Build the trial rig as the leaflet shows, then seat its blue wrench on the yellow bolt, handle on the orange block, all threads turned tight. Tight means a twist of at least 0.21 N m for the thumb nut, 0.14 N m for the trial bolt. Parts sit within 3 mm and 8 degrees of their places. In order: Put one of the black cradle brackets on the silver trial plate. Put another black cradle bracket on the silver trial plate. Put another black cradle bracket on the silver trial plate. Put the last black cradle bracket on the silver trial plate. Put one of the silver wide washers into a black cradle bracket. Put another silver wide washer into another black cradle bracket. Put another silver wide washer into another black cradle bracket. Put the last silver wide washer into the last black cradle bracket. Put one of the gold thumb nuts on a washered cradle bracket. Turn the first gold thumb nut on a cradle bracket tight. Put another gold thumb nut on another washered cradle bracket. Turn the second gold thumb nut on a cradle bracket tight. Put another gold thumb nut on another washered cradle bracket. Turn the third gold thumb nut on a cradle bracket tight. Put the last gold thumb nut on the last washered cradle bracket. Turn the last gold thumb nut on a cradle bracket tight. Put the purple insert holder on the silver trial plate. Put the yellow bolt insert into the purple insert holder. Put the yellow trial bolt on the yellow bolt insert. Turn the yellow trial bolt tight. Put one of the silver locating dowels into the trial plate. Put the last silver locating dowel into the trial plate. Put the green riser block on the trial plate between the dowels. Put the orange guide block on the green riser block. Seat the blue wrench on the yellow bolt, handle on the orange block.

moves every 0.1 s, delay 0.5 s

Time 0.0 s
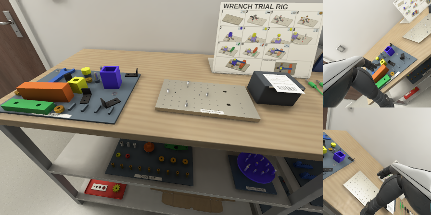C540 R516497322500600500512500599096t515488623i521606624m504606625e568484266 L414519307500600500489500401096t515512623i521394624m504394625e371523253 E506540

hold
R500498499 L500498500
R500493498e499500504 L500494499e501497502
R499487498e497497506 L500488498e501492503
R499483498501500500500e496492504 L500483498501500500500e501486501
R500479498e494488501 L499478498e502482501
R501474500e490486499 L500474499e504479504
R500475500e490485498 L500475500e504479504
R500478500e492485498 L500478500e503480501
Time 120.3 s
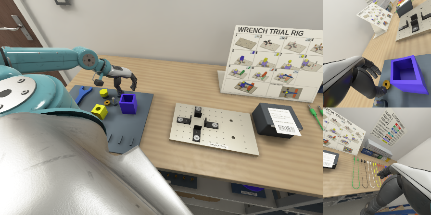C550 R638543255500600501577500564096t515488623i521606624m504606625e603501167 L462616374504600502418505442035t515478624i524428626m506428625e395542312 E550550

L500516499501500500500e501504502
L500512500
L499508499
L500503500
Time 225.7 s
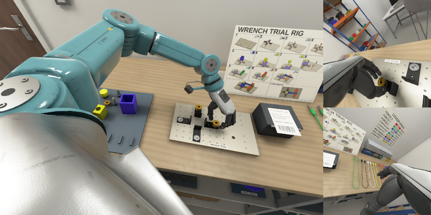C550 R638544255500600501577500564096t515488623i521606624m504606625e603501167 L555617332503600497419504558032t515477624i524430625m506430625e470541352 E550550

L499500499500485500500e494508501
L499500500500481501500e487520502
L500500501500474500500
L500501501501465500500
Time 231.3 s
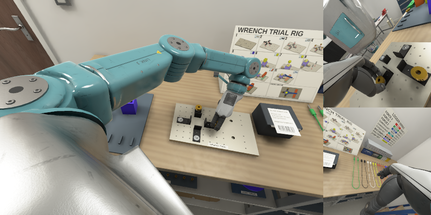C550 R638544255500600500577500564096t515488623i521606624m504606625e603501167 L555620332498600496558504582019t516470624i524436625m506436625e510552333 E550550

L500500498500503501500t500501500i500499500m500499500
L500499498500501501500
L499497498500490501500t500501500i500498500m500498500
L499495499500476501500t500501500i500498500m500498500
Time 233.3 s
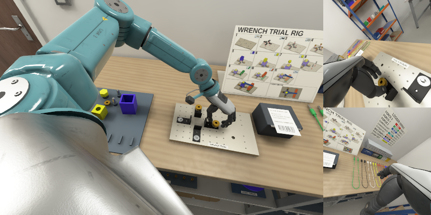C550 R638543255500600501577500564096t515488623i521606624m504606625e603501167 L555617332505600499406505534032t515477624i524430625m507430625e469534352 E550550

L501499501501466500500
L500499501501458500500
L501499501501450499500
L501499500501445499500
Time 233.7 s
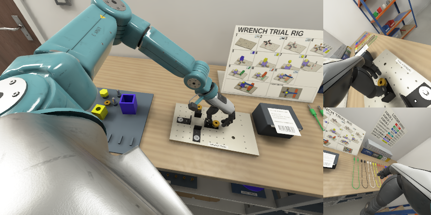C550 R638544255500600501577500564096t515488623i521606624m504606625e603501167 L554617331504600499401504512032t515477624i524430625m507430625e467537352 E550550

L501500500501443499500e546520489
L501501499500442500500e554513485
L501503499500442500500
L500505498501444501500e551512477
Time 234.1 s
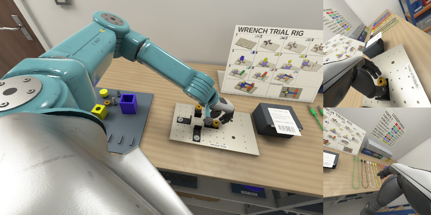C550 R638543255500600501577500564096t515488623i521606624m504606625e603501167 L554617332504600502411504455032t515477624i524430625m507430625e468547351 E550550

L499507498501454502500e543499480
L500505499501467502500e533489485
L500503500500482501500e518491492
L500501500
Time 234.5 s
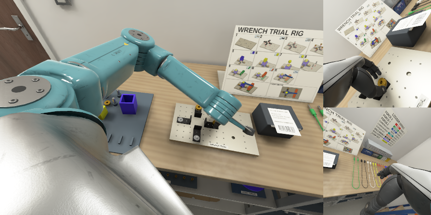C550 R638544255500600501577500564096t515488623i521606624m504606625e603501167 L555617332503600504474504403032t515477624i524430625m507430625e488555346 E550550

hold
hold
L500500500500501500500t500497500i500502500m500502500
L500500500500503500500t500495500i500504500m500504500
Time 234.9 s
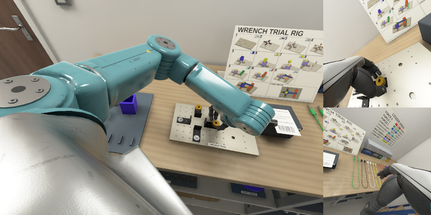C550 R638544255500600501577500564096t515488623i521606624m504606625e603501168 L555620332499600505525505403032t515477624i524430625m507430625e501554339 E550550

L500500500500504500500
L500500500500504500500t500496500i500504500m500504500
L500500500500503500500t500501500i500504500m500504500
L500500500500505500500i500504500m500499500
L500500500500513500500t500495499i499501500m500501500
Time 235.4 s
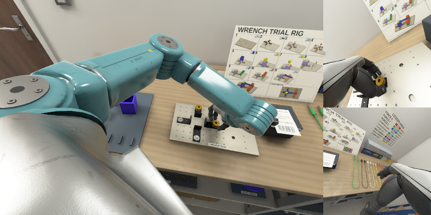C550 R638544255500600501577500564096t515488623i521606624m504606625e603501167 L555620332499600505524505403029t515475624i524430625m507431625e501553340 E550550

L500500499500524500500t501484496i499504499m500506498
L500500500500539500500t501480495i498508498m499509497e474485516
L500500501500551500500t500486496i499507498m499507497
L500500501500556500500t500484495i499508497m500508497e454481520
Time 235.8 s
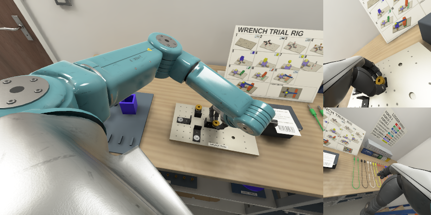C550 R638544255500600501577500564096t515488623i521606624m504606625e603501167 L555620332499600505519505402024t516474625i524435625m507435625e500553340 E550550

L500500501500557500500t500481494i499509497m500509497
L500500501499557500500t501478493i499509497m500509496e454481512
L500500501499556500500t501476492i498510497m500511496
L500500501499552500500
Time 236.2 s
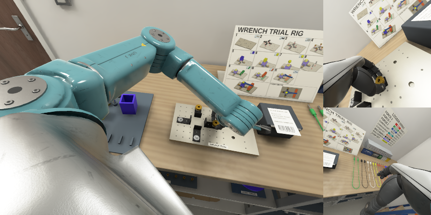C550 R638544255500600501577500564096t515488623i521606624m504606625e603501167 L555620332501600505475505403020t516470624i524436625m506435625e490548346 E550550

L500501500499546499500
L501501499499537499500t501477491e511472497
L501501498499528500500e527464492
L502500500500518500500e523473493
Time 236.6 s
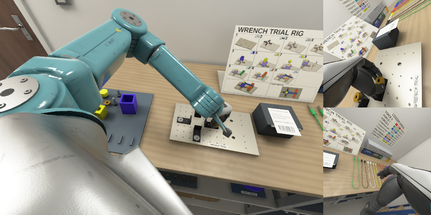C550 R638544255500600501577500564096t515488623i521606624m504606625e603501167 L554620331503600502412504453019t516470624i524437625m506436625e472540351 E550550

L502500501500510500500e509492498
L502500499500508500500
L502500499499509500500
L501500500499514500500
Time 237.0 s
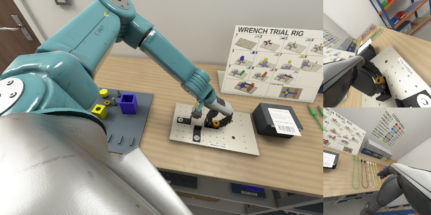C550 R638544255500600501577500564096t515488623i521606624m504606625e603501167 L554620331504600499401504513019t515470624i523437625m506436625e475527350 E550550

L501500500500521500500
L501500500500528500500
L501500500499535500500t500477492i499509497m499509496
L501500499499544500500
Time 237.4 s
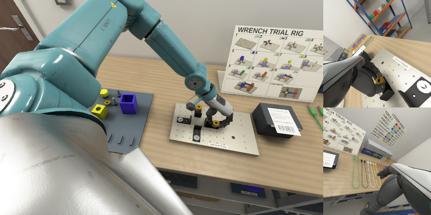C550 R638544255500600501577500564096t515488623i521606624m504606625e603501167 L555620332505600499405505530019t516471624i523437625m506437625e474530351 E550550

L501500499499551500500e541518490
L502500499499555500500
L502500498499558501500
L501500498499558501500e563506470
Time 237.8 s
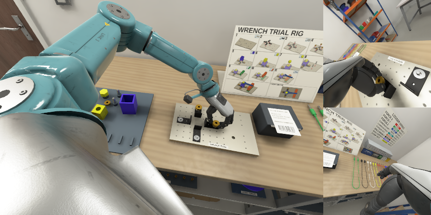C550 R638544255500600501577500564096t515488623i521606624m504606625e603501167 L555620332504600498420504559019t517471624i523437625m506437625e472544351 E550550

L501500498500558501500t498477492
L501500497500549501500
L500500497500537501500
L500500497500522501500
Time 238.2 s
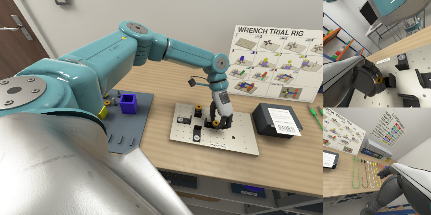C550 R638544255500600501577500564096t515488623i521606624m504606625e603501167 L555620332501600496481505598019t517470624i524436625m505436625e491551345 E550550

hold
hold
L500500497500502501500t498480493i499509497m500509496
L500500497500503501500t499492498i499504499m500504499
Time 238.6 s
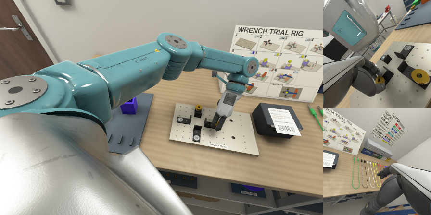C550 R638544255500600501577500564096t515488623i521606624m504606625e603501167 L555620332498600496554505584019t516470624i524436625m505436625e510552333 E550550

L500500497499503501500t500501500i500499500m500499500
L500499497499501501500t500501500
L500497498500490501500t500501500i500498500m500498500
L500495499500476500500t499501500i500498500m500497500e483495516
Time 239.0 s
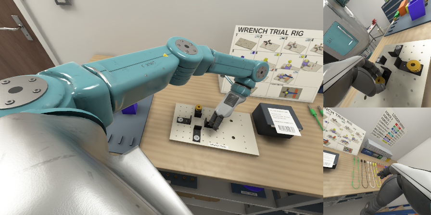C550 R638544255500600501577500564096t515488623i521606624m504606625e603501167 L555620332497600497564504576019t516470624i524436625m505436625e512552331 E550550

L499494500500461500500t499503500i500496500m500496500e467493527
L498494500500450500500t500502499e453493534
L498496500499444501500t500502499i500499500e443495533
L499498500499442500500t500501500i500499500m500499500e440494528
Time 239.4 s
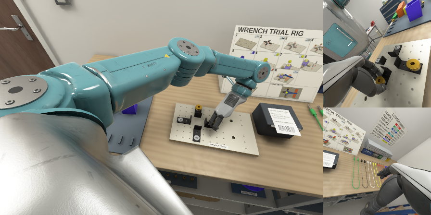C550 R638544255500600501577500564096t515488623i521606624m504606625e603501167 L555620332497600496566505575023t517473624i524435625m505435625e512552332 E550550

L499499500499443500500m501499500
L499499499499445500500
L499499499499451499500t499500500e458484510
L499500499500458499500
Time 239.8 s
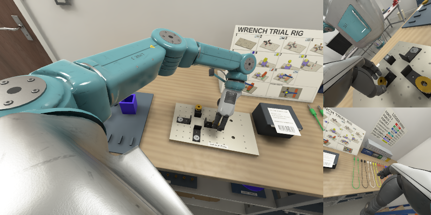C550 R638543255500600501577500564096t515488623i521606624m504606625e603501167 L555618332499600496511504599029t516475624i524431625m505431625e494549344 E550550

L499500500500465500500
L500500499499472500500m500499500
L500499499499478499500e497484500
L500500499500482500500e497490500
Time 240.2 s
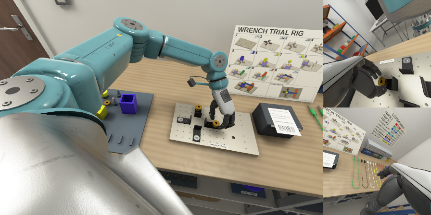C550 R638543255500600501577500564096t515488623i521606624m504606625e603501167 L555617332502600497435504576031t516476624i524430625m506430625e473544351 E550550

L500500500500484500500
L500500500500484500500
L500500500500480500500
L500500500500474500500
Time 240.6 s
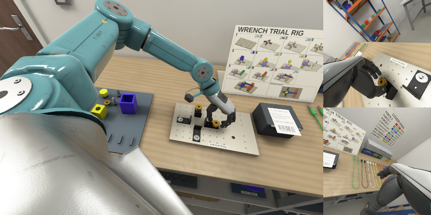C550 R638543255500600501577500564096t515488623i521606624m504606625e603501167 L555617332504600498408504538031t515476624i524430625m506430625e469535352 E550550

L500500501500466500500
L501500501500459500500
L501502501501453499500
L501504500501449499500e531522494
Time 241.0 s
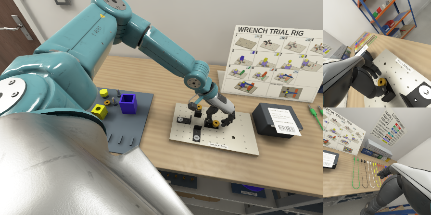C550 R638543255500600501577500564096t515488623i521606624m504606625e603501167 L554617331504600499401504514031t515476624i524430625m506429625e467536352 E550550

L501505499501456499500e536517492
L501505499501467500500e530513492
L500504499500482501500e517508495
L500502500e507502498
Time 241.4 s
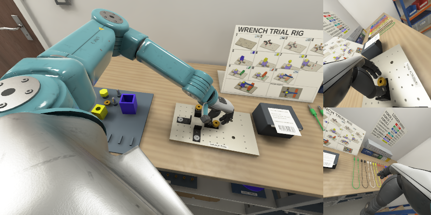C550 R638543255500600501577500564096t515488623i521606624m504606625e603501167 L555617331504600501407504463031t515476624i524430625m506429625e468547351 E550550

hold
L500500500501500500500
hold
L500500499500500500500
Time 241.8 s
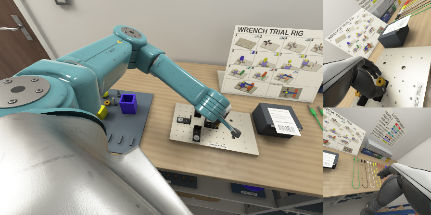C550 R638544255500600501577500564096t515488623i521606624m504606625e603501167 L555619332504600504442505419031t515476624i524430625m506429625e479553349 E550550

hold
hold
L500501500500502500500t500496500i500505500m500505500
L500501500500503500500t500490500i500510500m500510500
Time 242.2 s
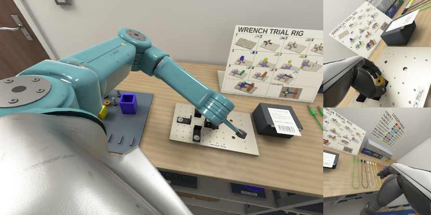C550 R638544255500600501577500564096t515488623i521606624m504606625e603501167 L555619332503600504444505417031t515476624i524430625m506429625e480553348 E550550

L499500500500503500500t500497500i499501500m500501500
L500500501500503500500t501486496i499505498m500504498
L500500501500504500500t503473489i498511495m499511494
L500499501500505500500t504465484i498517494m499516492
L501499502500510500500t504467485m499515493
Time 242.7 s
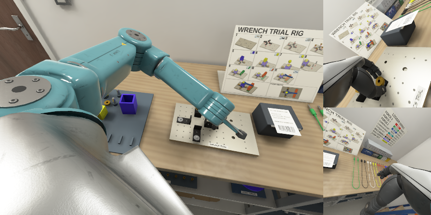C550 R638544255500600501577500564096t515488623i521606624m504606625e603501167 L555620331503600504443505418027t515474624i524433625m506432625e480553349 E550550

L501499502500518500500t504466485i497517494m500517493
L501499502500534500500e474487506
L501499502500547500500t503466484
L501500501500549499500e476478505
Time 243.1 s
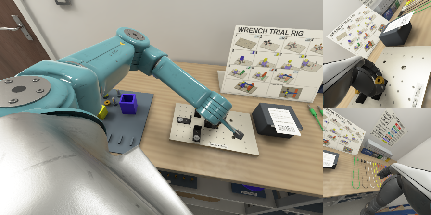C550 R638544255500600501577500564096t515488623i521606624m504606625e603501167 L554620331503600504438505422019t515470623i524436624m506435624e478553349 E550550

L501500500499544499500
L501500500499537500500
L501500500499530500500
L501499500500523499500e511481499
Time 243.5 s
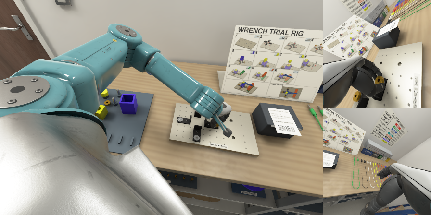C550 R638544255500600501577500564096t515488623i521606624m504606625e603501167 L554620331503600502414504449018t516470624i524437624m506436624e468548351 E550550

L502499500500517499500e507493499
L502500499500515499500e501505500
L502500499500515500500
L502500500500519500500
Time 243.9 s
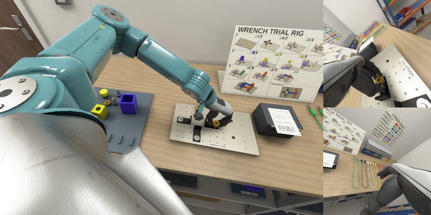C550 R638543255500600501577500564096t515488623i521606624m504606625e603501167 L554620331504600499400504507018t516470623i524437624m506436624e468537352 E550550

L501500500500525500500
L501499499499533500500
L501499499499540500500
L502500499499548499500e536517492
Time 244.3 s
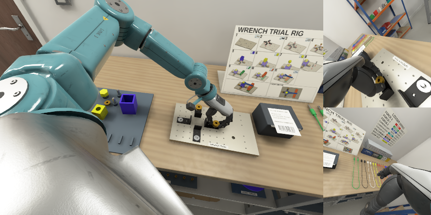C550 R638543255500600501577500564096t515488623i521606624m504606625e603501167 L554620332505600499405505532018t516470624i524437624m507436624e469538352 E550550

L502500498499554499500t501465484m499515493
L501499498499557500500
L501499498500556500500e560505475
L501499497500546500500
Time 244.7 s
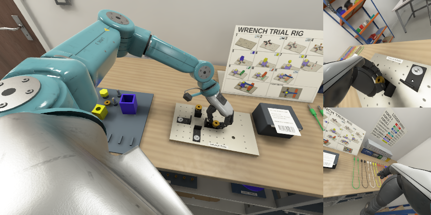C550 R638544255500600501577500564096t515488623i521606624m504606625e603501167 L554620332503600497425504566018t517470624i524437624m507436624e473548351 E550550

L501499497500534501500
L500499497500519501500
L500499497
hold
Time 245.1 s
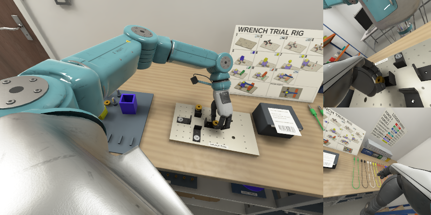C550 R638543255500600500577500564096t515488623i521606624m504606625e603501167 L554620332501600495493505600018t516469623i524437624m506436624e494552343 E550550

hold
L500499498499498501500t499473489i498512496m500511496
L500499498499495501500t499490498i499504499m500504499
L499499497500494500500t500501500i500499500m500499500
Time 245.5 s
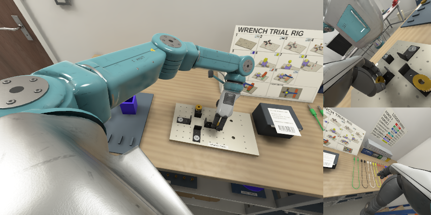C550 R638544255500600501577500564096t515488623i521606624m504606625e603501167 L555620332499600496533505594018t517470624i524436624m506437624e503552338 E550550

L499499497500493500500t500501500i500499500
L500497498500490500500t500501500i500498500m500498500
L500495499500484500500t500500499i500497500m500497500
L500494500500469500500t500501499i500496500m500496500e468493518
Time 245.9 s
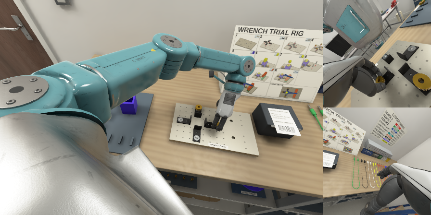C550 R638544255500600501577500564096t515488623i521606624m504606625e603501167 L555620332498600495531505595018t517470624i524436625m506436624e503553338 E550550

L499494500500455500500t500501499i500499500m500498500e453490523
L498496500500449500500e446491521
L499499500499449500500t500502500i500499500e449491515
L499502500499453500500t499501501m500499501
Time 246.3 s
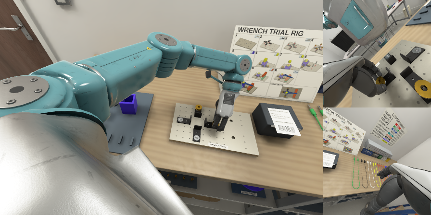C550 R638544255500600501577500564096t515488623i521606624m504606625e603501167 L555619332499600496518505598025t517475625i524435625m506435624e498552342 E550550

L500504500499458499500i500498501m500498501
L500505500500469499500t498500501
L500505500500481499500t499500500i500499500e492489502
L500504500500491500500
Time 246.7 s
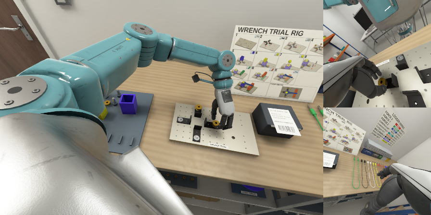C550 R638544255500600501577500564096t515488623i521606624m504606625e603501167 L555618332501600497456504590028t517476623i524433625m506432624e478548350 E550550

L500501500500497500500
hold
hold
L500501500500501500500t500497500i500502500m500503500
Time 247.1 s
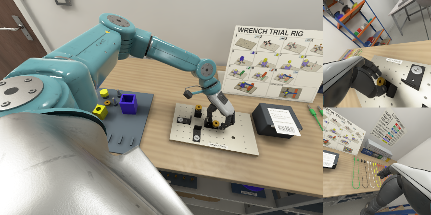C550 R638544255500600501577500564096t515488623i521606624m504606625e603501167 L555619332504600497416505555031t516477625i524430626m506431625e469544352 E550550

L500501500500503500500t500492500i500507500m500508500
L499500500500504500500t500496500i500503501m500502500
L500500500500504500500t500491497i499502499m500503498
L501500500500503500500t502478492i498507497m500508495
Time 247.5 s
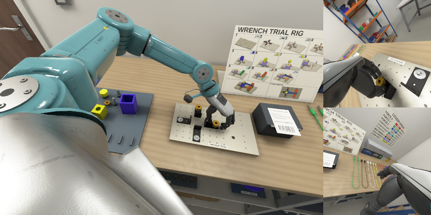C550 R638544255500600501577500564096t515488623i521606624m504606625e603501167 L555620332504600497414505550031t516477624i524430625m506430625e469543352 E550550

L501500500500504500500t503466485i498514494m499515493
L501499499500506500500t503465485i498514495
L501499500500509500500i498515495m500516493
L502499500500520500500m500517493
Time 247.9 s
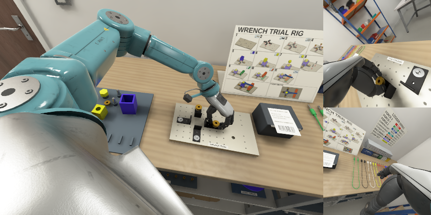C550 R638544255500600501577500564096t515488623i521606624m504606625e603501167 L554620332504600497416505554024t516473625i524434626m506434625e469544352 E550550

L502499499500531499500t501467485
L502499499499532499500i498515495
L501498498499527500500e526505494
L501498498500517500500t496467485m501514494
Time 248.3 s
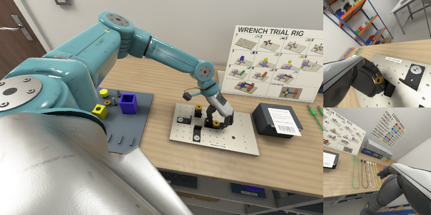C550 R638544255500600501577500564096t515488623i521606624m504606625e603501167 L554620332503600497420504560018t517469623i523436624m505435624e470546351 E550550

hold
L500499497500502500500t494467484i498516494
hold
L500499497500502500500
